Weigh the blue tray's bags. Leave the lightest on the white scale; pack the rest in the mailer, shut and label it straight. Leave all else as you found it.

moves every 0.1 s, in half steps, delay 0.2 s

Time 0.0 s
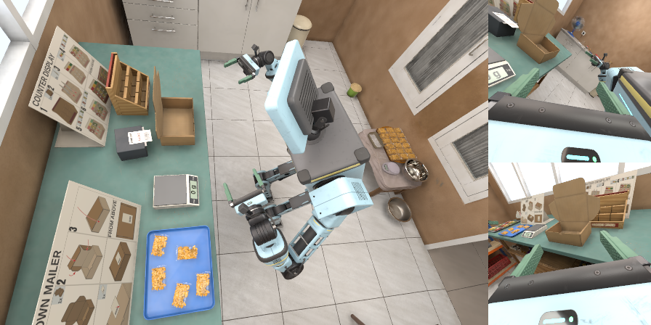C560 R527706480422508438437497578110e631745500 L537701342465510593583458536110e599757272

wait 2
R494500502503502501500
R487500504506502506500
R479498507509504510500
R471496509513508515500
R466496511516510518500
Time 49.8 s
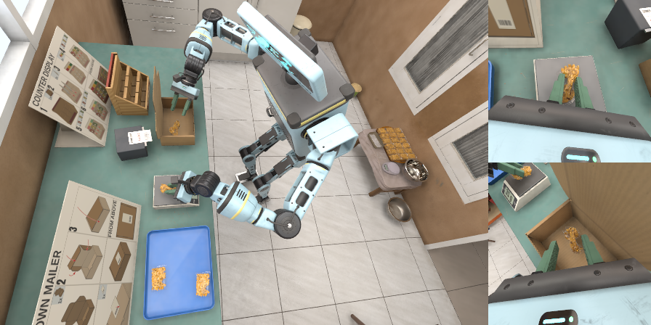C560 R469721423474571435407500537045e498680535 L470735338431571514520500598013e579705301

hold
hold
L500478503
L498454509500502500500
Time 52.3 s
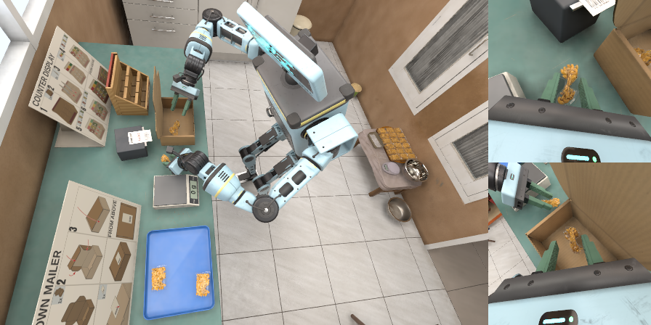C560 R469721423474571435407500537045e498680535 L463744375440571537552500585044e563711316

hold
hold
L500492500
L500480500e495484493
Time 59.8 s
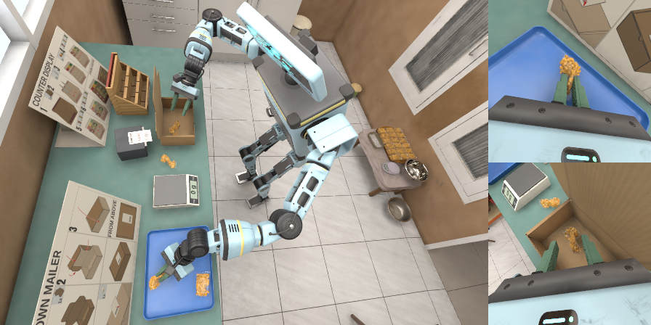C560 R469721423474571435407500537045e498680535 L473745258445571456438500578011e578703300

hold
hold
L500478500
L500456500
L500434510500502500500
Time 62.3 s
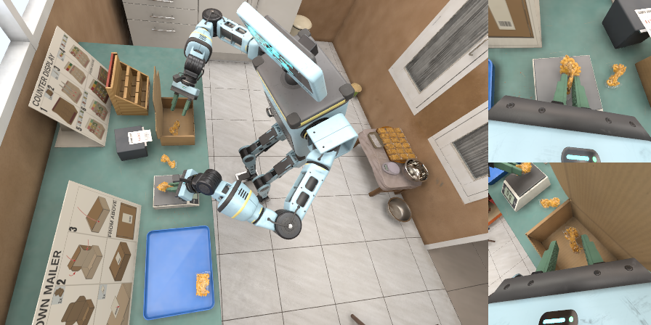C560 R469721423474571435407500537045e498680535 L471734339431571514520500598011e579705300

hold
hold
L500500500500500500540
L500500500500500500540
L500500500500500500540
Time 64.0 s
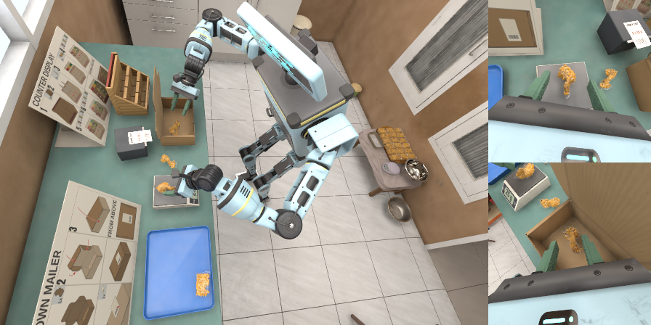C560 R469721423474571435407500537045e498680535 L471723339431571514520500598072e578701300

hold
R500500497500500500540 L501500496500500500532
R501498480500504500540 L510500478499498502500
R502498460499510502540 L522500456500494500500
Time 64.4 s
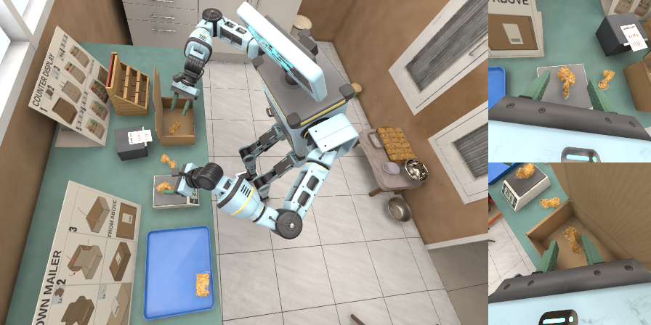C560 R469721423474571435407500537045e498680535 L471721339431571514520500598072e577700300

R506500433500516500535 L534500430500488500500e551488472
R508500414500520500500e451508408 L543500412500484500500e565484468
R507498405500522500500e450508393 L549502401500484500500
R505498401499524502500e458514381 L551502399500482500500
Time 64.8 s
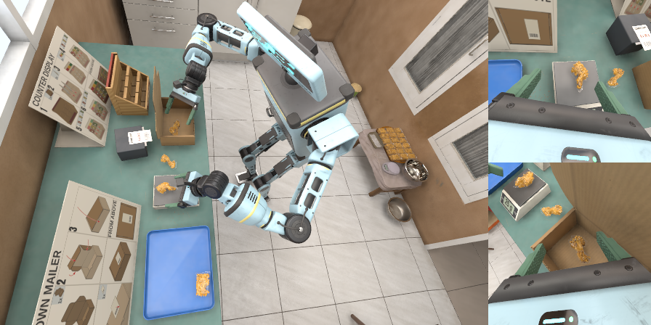C560 R470721412469571437411500545104e492682526 L477721327430571509513500599104e584699296

R508498401499524502500e466512380 L551500399500482500500
R508498401500524500500e477506370 L552498398500482500500
R507500403500524500500e487506373 L551500399500484500500
R508498401499524502500e497504374 L552500398500484500500
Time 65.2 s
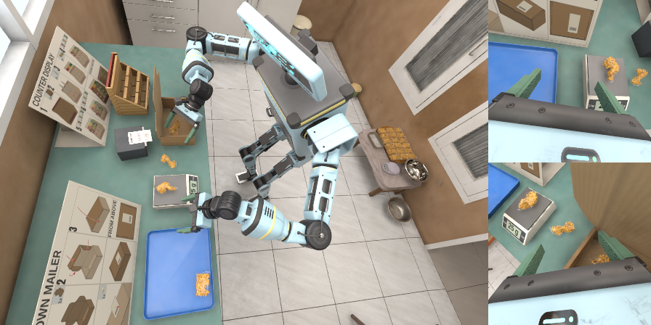C560 R472721391458571443420500560104e483684501 L488721305429571500500500600104e599695290

R508498404499524502500 L551502399500482500500
R508498404500524500500 L551504399500482500500
R508500404500524500500 L551514399500482500500
R508498404500522500500 L551518399500482500500
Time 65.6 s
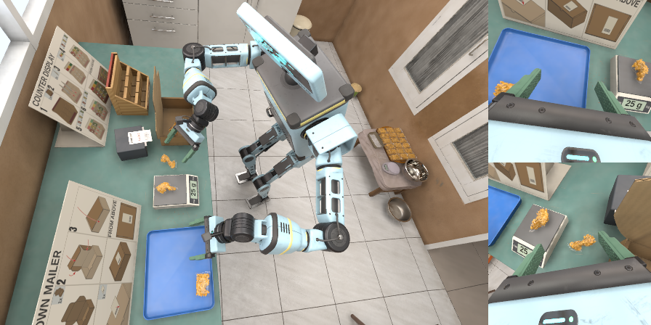C560 R473721372449571451430500572104e482685474 L498721286430571492489500599104e613691288

R509498407499522502500 L548526405498482499500
R508498414499522502500 L546530411500484500500
R506500433502516501500 L535528431500488500500
R504498454500510500500 L525522453500490500500
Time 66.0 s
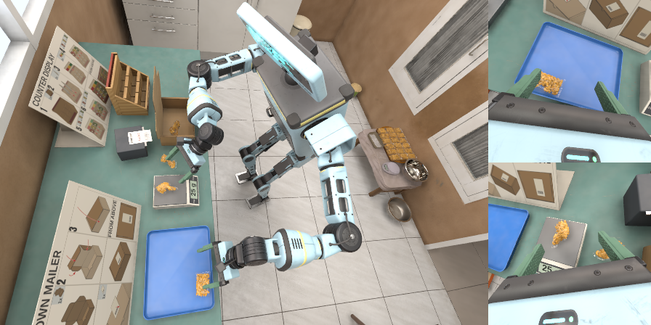C560 R476720348441571462446500584104e490685448 L510726262432571482474500597104e622689287

R500500477499506502500 L513510477
hold
hold
L499500502
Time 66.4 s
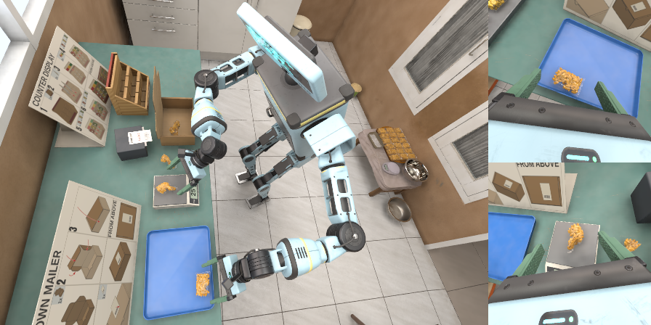C560 R476720340438571467453500588104e499684434 L515730253433571478468499595104e625688288

R497502500500498500484 L496502499500500500504
R483514496 L483512496e478502498
R467530494 L468526492e464514499
R458544492 L467544494
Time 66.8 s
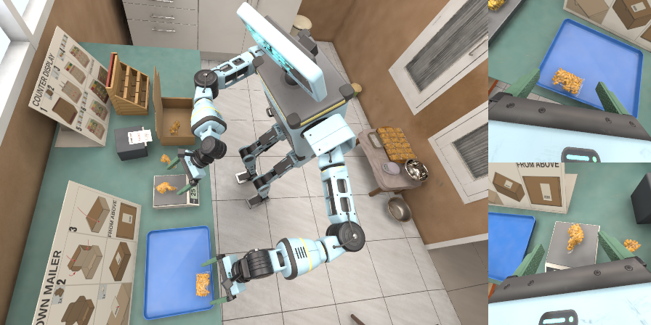C560 R476721340438570466452500588097e498684435 L514730253433571478468499595108e625689288

R461550491500502500500 L477560494
R477546494 L490556497
R493542497500500500460 L497546500500498500460
R497526500500500500460 L500528500500498500460
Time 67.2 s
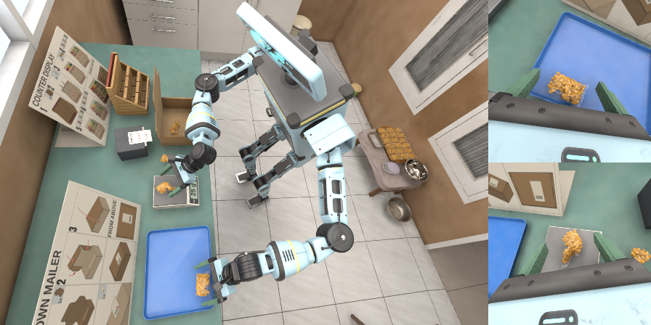C560 R467730338437571467453500588088e500688433 L508740252433571478468499595108e618693288

R499512502500500500460 L500512500500500500460
R500502500500500500460 L500502500498500499460
R500500500500500500463 L500502500500500500490
L500502500500500500490
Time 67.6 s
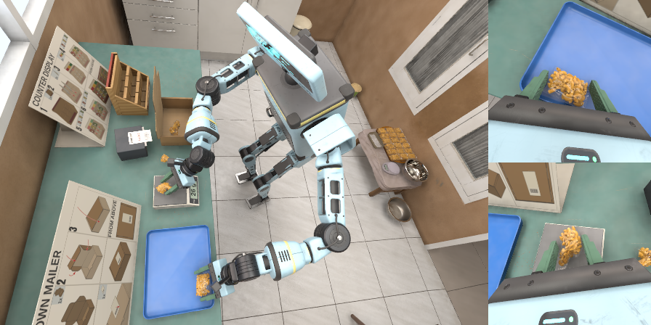C560 R467735338438571467453500588038e501691433 L508745251433571477468500595071e617696289

L500502500500500500490
L500502500500500500490
R500502500 L500502500500500500490
L500502500500500500490
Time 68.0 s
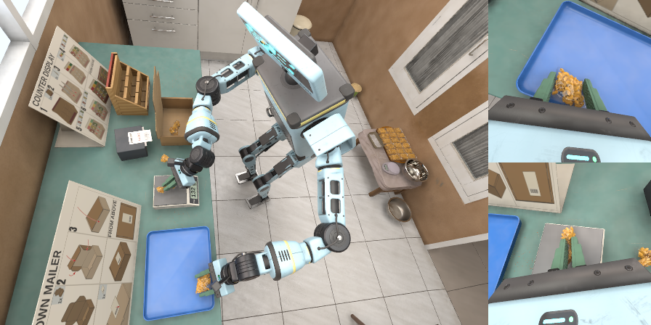C560 R467735338438571467453500588009e501691433 L508745252433571477468500595052e617696289

L501502498500500500490
L501502498500500500490
L501502498501500498490
L500502500501500498490
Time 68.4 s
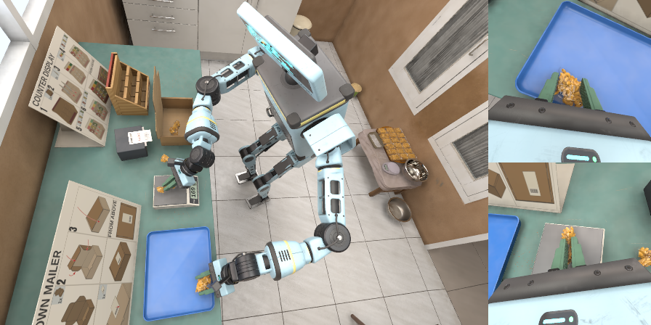C560 R467735338437571467453500588009e501691433 L508745252433570477468500595036e617696289

L500502500500500500490
L499502502500500500490
L499502502500500500490
L499502502500500500494
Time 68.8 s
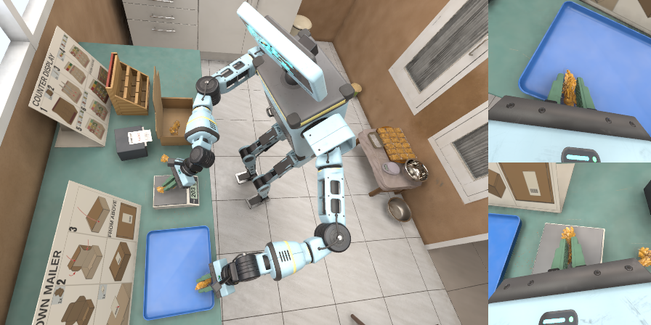C560 R467735338438571467453500588009e501691433 L508745251433571477468500595018e617696289

hold
hold
hold
hold
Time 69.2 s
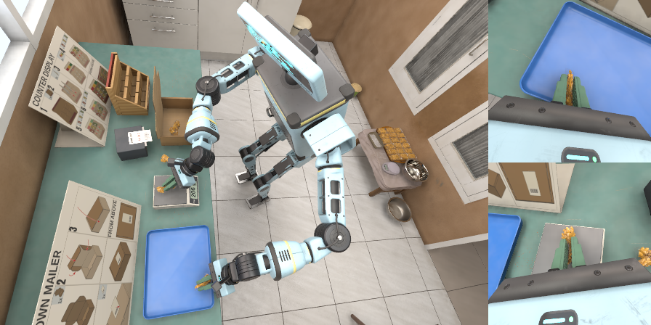C560 R467735338438571467453500588009e501691433 L508745252433571477468500595012e617696289

hold
hold
hold
hold
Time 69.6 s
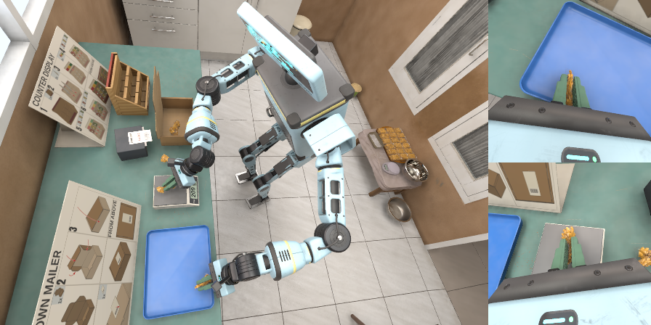C560 R467735338438571467453500588009e501691433 L508745252433571477468500595012e617696289

hold
hold
hold
hold
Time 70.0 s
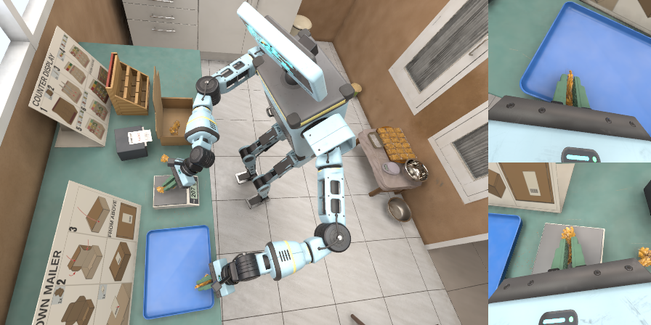C560 R467735338438571467453500588009e501691433 L508745252433571477468500595012e617696289

hold
hold
hold
hold
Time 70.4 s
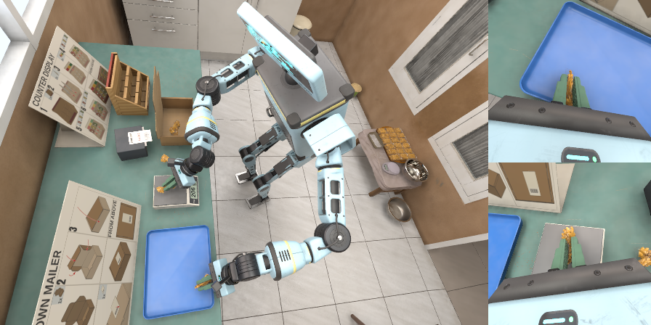C560 R467735338438571467453500588009e501691433 L508745252433571477468500595012e617696289

hold
hold
hold
hold
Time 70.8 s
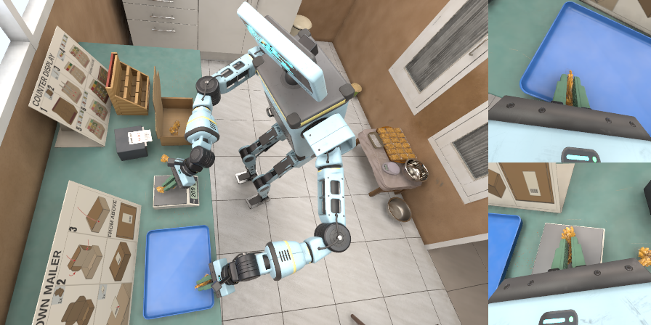C560 R467735338438571467453500588009e501691433 L508745252433571477468500595012e617696289

hold
R502480501500500500496 L499480502
R505458504500498500500 L496456505500502500500
R514440514500496500500 L491436518500504500500
R530436530501494498500e471464533 L483432540500506500500
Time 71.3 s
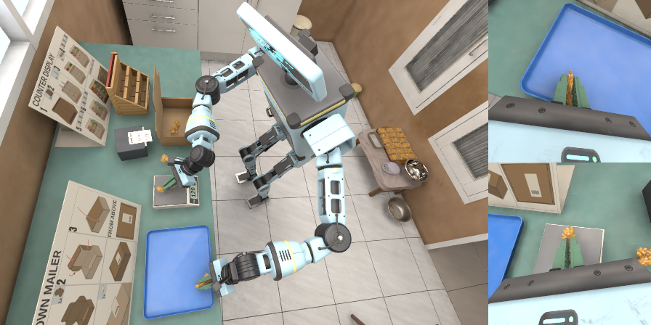C560 R467734338438571467453500588005e501690433 L508744252433571478468500595012e617695288

R549452547503492497500 L471446567500512500500
R564476564504490495509 L463466586500516500500
R568494575504488495500 L457484597500516500500
R564500583504486495509 L455488600500518500500
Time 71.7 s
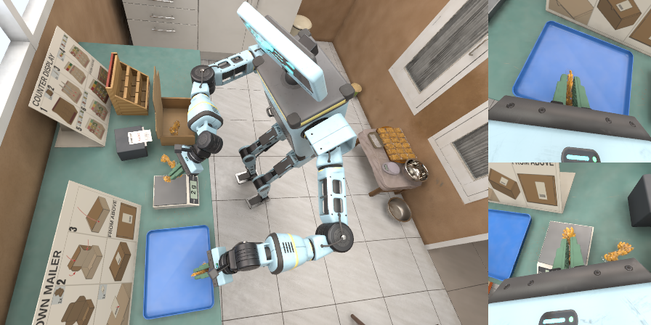C560 R476721346440572464448499585005e495684440 L503730263432571482475500597011e617692288

R551504590504486495500 L457492601500518500500e463508504
R537504597504486495500 L457494601500518500500e461508504
R521504602504486495500 L457494601500518500500e455512508
R509504603505486494500 L459494601500518500500e453516511
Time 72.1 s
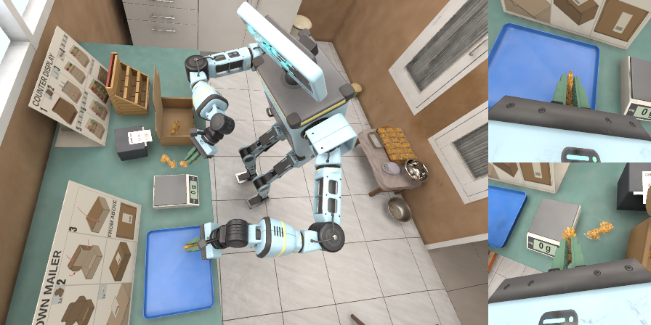C560 R488720365446574460439499579008e487685455 L494728285430571491487500599011e610694288

R504502603504486495500 L457490601502518501500e449514512
R501504607505486497500 L458494602500518500500e443514516
R500502605505486497500 L459492601500518500500e441512519
R498502604504486495500 L458494600500516500500e438510522
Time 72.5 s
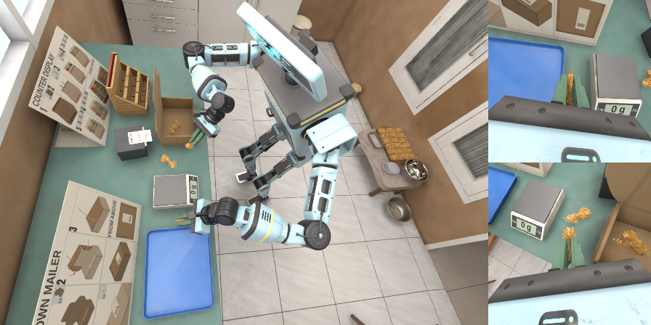C560 R490721387453576456431499572008e482686477 L484726307429571501501500600011e600697290

R491502603504486495500 L458494600500516500500
R481502600504486495500e532484632 L460494597502518501500
R463502593504486495509 L468514577500514500500
R445502584504484495500 L479534555500510500500
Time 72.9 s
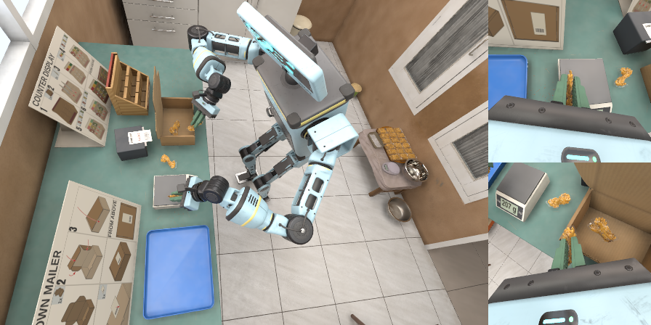C560 R489721407459578454425499566008e484684504 L476725326430571508512500599011e586699295

R431504570504486495500 L490542528
R426512556504488495500 L497542507
R437528536503490497500 L498526499
R452544518503494500500 L500510500
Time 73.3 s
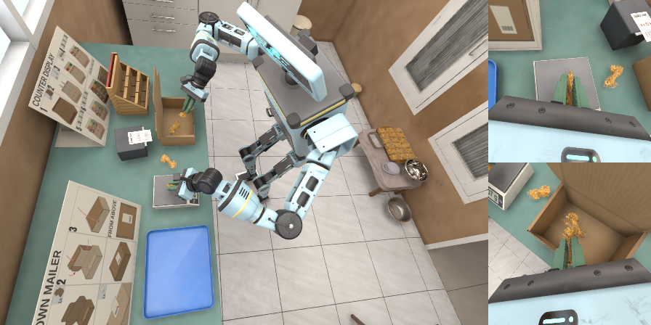C560 R475722427467581452417500556009e494681529 L471732339431571514520500598011e579704300

R469556500e498514496
R482562491500498500500e495516491
R489554488
R493544489
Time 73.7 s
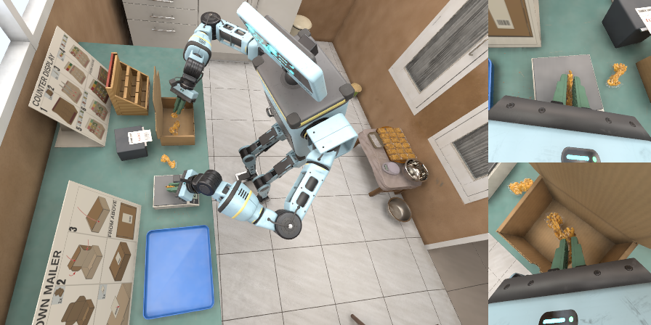C560 R466732430470582451415500552009e497683533 L471734339431571514520500598011e579705300

R496524492
hold
hold
hold
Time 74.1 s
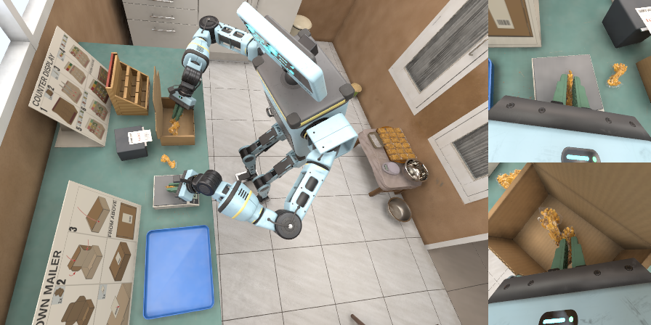C560 R465739428470582451415500552009e495687530 L471734339431571514520500598011e579705300

hold
hold
hold
R500500500500500500536 L500500500500500500540
L500500500500500500540
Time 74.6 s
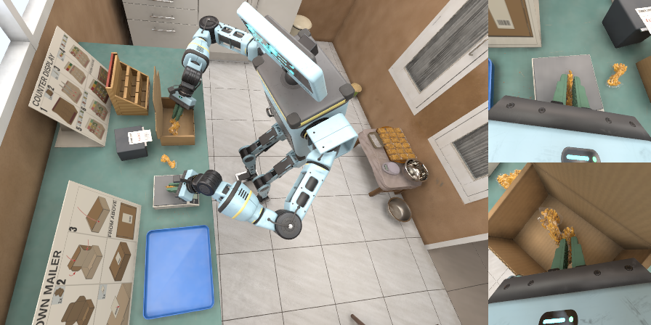C560 R465739428470582451415500552009e495687530 L471734339431571514520500598011e579705300

L500500500500500500540
L500500500500500500540
L500500500500500500531
hold
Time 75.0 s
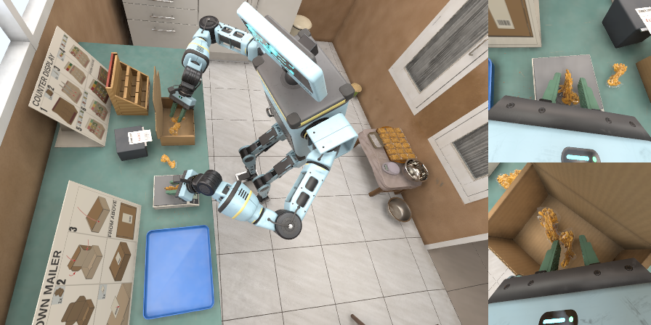C560 R465739428470582451415500552044e495687530 L471734339431571514520500598041e579705300

hold
R502486504 L500490500
R507466508 L500476500
R510446513 L500460500
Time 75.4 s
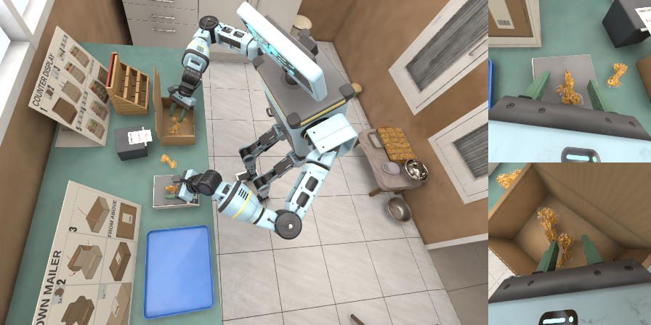C560 R465739428470582451415500552044e495687530 L471734339431571514520500598072e579705300

R513432519 L501452498
R512434517 L500452500
R509448515 L500464500
R504470508 L500480500
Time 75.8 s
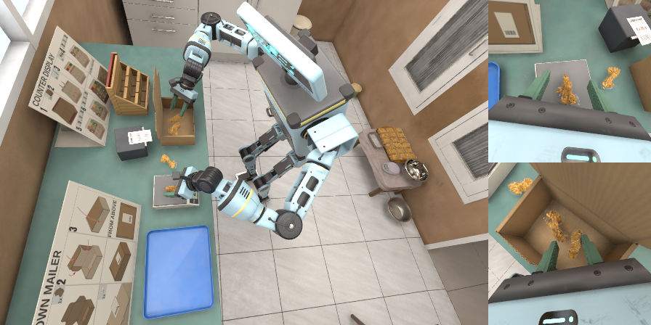C560 R467728431470582451415500552045e497683534 L471726339430570514520500598072e578702300

R500488503 L500494500
hold
hold
hold
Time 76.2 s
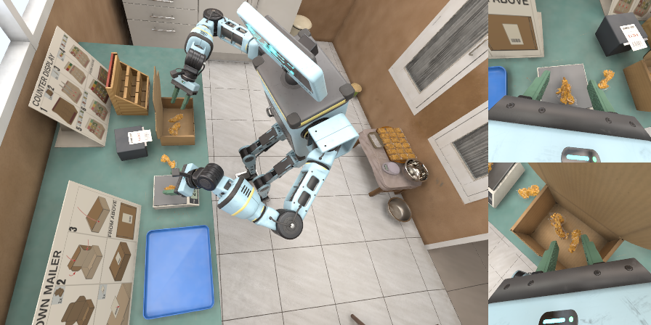C560 R468721433470582451415500552045e498680535 L471721339431571514520500598072e578700299

hold
hold
hold
hold
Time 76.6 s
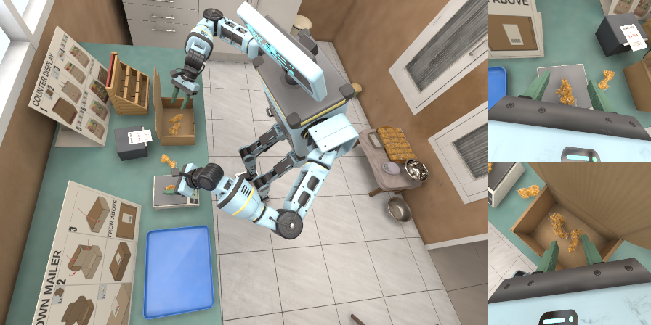C560 R468721433470582451415500552045e498680535 L471721339431571514520500598072e578700299

hold
hold
hold
hold
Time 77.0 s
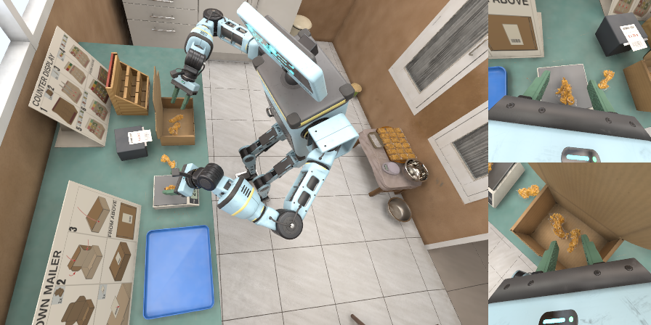C560 R468721433470582451415500552045e498680535 L471721339431571514520500598072e578700299

hold
hold
hold
R500500477499504502540e485496480 L508478496
R503500451497508503540 L519454492500502500500
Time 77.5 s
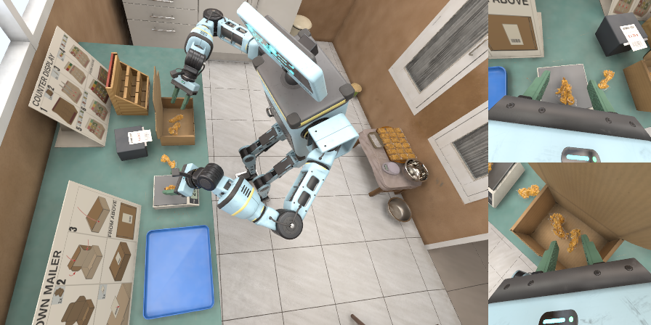C560 R468721433470582451415500552045e498680535 L471721339431571514520500598072e578700299

R506498423497512503540 L530428486500504500500e518460478
R508498404497516503535 L544416481500504500500
R509498394496518505500 L563422474500504500500
R509498391495518506500e458508384 L581440467501506498500
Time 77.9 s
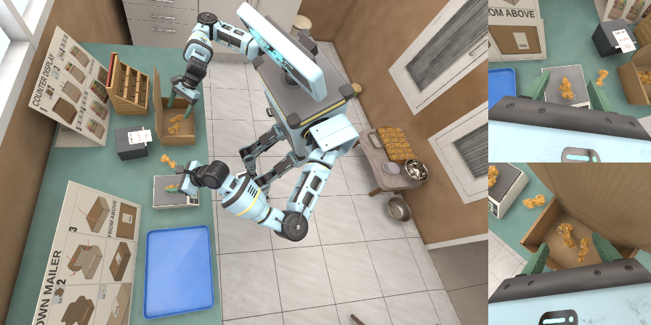C560 R469721420466581452418500558090e492681527 L476710337431570515522500598072e580695297

R511498391495516506500e467504378 L593464462
R510496392496516505500e477506376 L599486457500504500500
R510500392496518505500e487508376 L602498457500506500500
R510496392495518506500e497502379 L596500462
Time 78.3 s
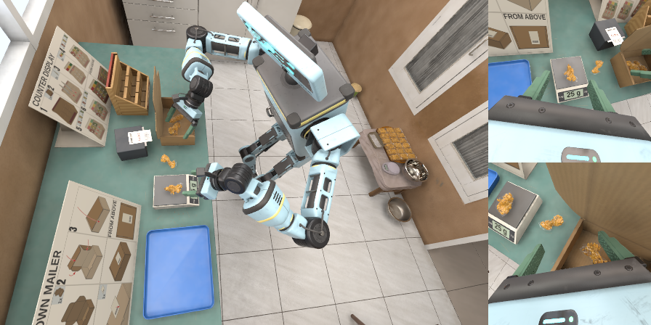C560 R471721397457578455427499568103e483683501 L494699329431571518524500597072e594688290

R510498392495516506500 L576500469498504499500
R510500392496516505500 L553500479
R509500394496518505500 L526500490
R509498394495518506500 L507502495
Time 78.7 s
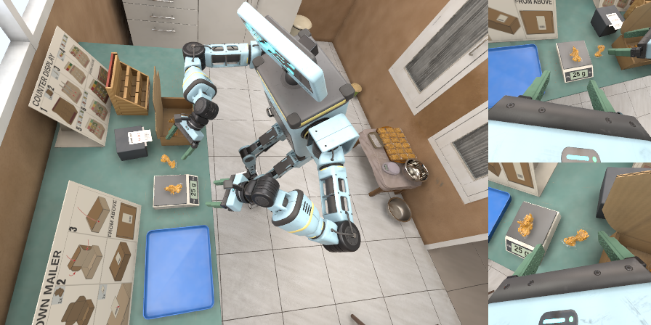C560 R473720376449575458435499576103e482684474 L511698322432571519527500596072e618684287

R508498395495516506500
R508498401496516505500
R507498421496512505500
R506498445496508502500
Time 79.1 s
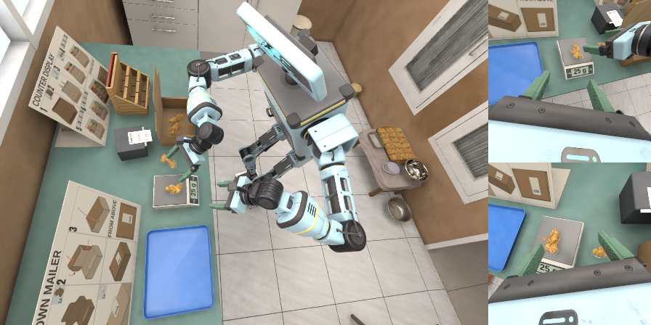C560 R475720350441572464447499585103e490684448 L515698321432571519528500596072e622683287

R500500474
R498500493
hold
hold
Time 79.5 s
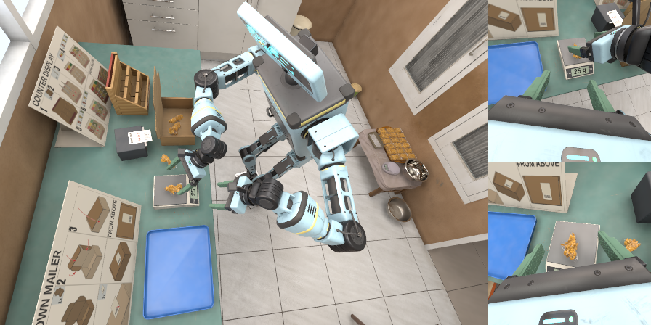C560 R476720340438571466452500588103e498684434 L515698321432571519528500596072e622683287

hold
hold
R498518496500500500476
R496536489
R497548487
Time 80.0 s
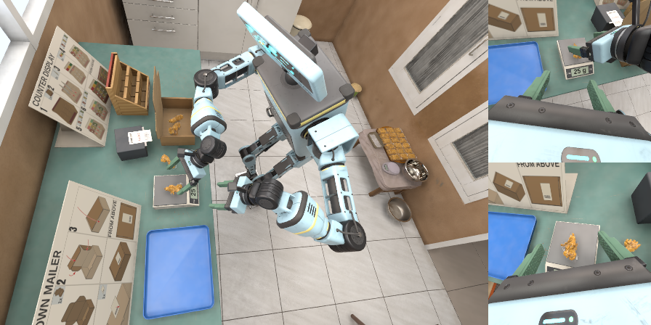C560 R476720340438571466452500588103e498684435 L515698321432571519528500596072e622683287

R498552490
R498548496
R498538499500500500460
R500522500500500500460
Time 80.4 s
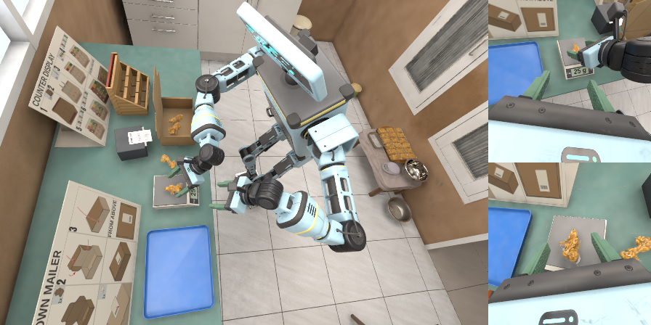C560 R476731337438571466452500588079e501689433 L515698321432571519528500596072e622683287

R500510500500500500460
R500502500499500502460
R500502500500500500490
R500500500500500500490
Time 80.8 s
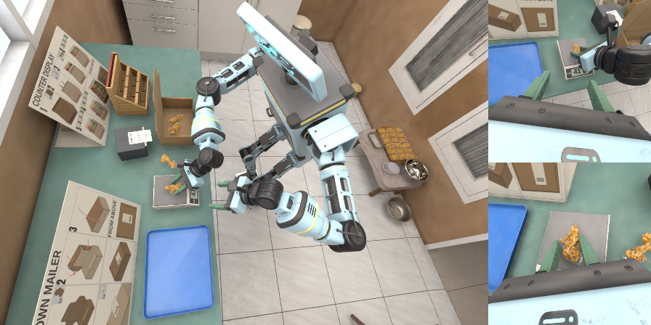C560 R475735337438571466452500588030e501692433 L515698321432571519528500596072e622683287

R500500500500500500490
R500500500500500500490
hold
R500500500500500500497
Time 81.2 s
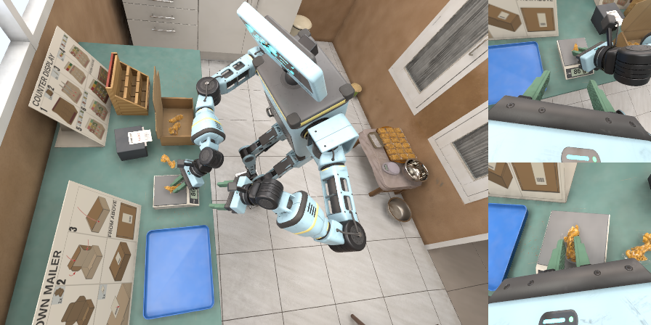C560 R476735337438571466452500588017e501692433 L515698321432571519528500596072e622683287

hold
hold
hold
hold
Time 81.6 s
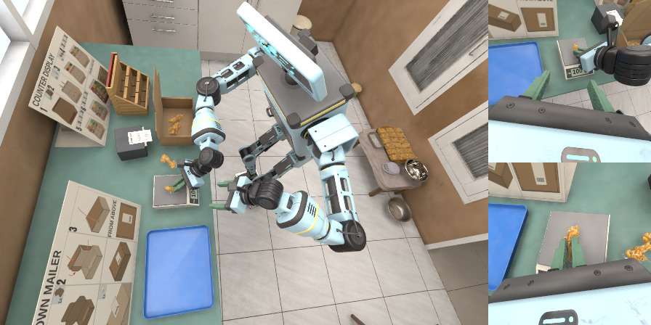C560 R476735337438571466452500588009e501692433 L515698321432571519528500596072e622683287

hold
hold
hold
R500478500500500500496e496480499
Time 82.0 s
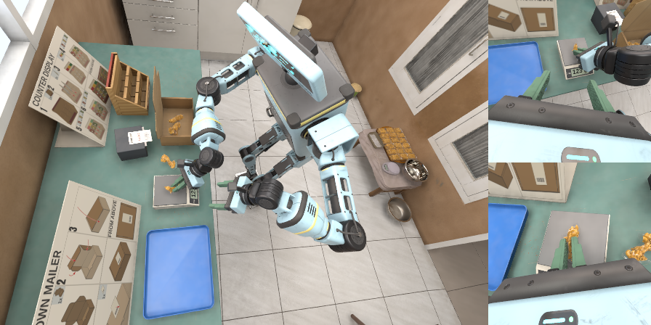C560 R476735337438571466452500588009e501692433 L515698321432571519528500596072e622683287

R500456503
R499438517500502500500
R497434536500506500500 L502500501
R495452566500512500500
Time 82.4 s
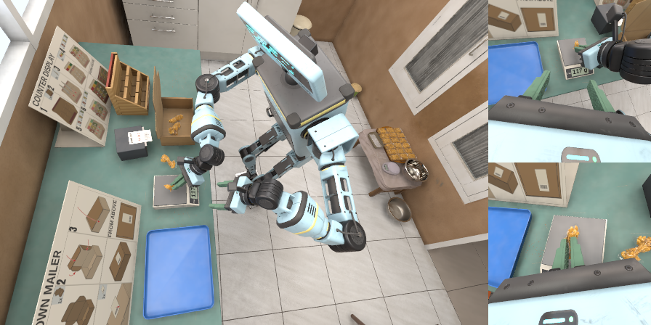C560 R476729338438571466452500588006e500688433 L515698321432571519528500596072e622683287

R496478594500514500500
R493494607501516498500
R492500612501518498500
R492502612500518500500e467500579
